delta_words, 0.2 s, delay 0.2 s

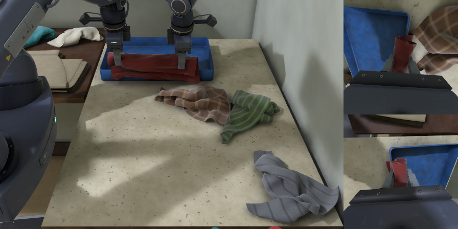R -174 530 1044, -2 97 25, -5 -25 97, 36. L 31 531 1025, -1 97 25, 4 25 -97, 37. Base. Camera 611, 0 59 81, 100 0 0

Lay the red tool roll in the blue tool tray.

R right 3 down 8 away 24 tipaway 0 close 5 L left 1 down 9 away 25 tipaway 0 close 4
